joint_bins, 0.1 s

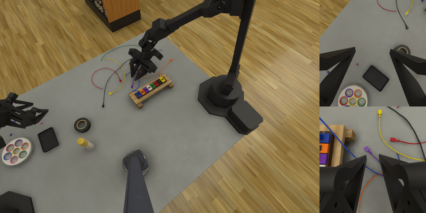R joints 31 14 119 49 45 75, 341 -176 34, -10 56 -82, 98 18 1, 23. L joints 40 -11 128 13 30 157, 336 207 128, 35 -44 -83, -80 -59 -2, 66. Camera -107 -33 647, 38 -24 -90, -53 -85 0

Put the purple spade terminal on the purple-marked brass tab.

128 130 126 126 131 124 89 128 128 128 128 128 128 255
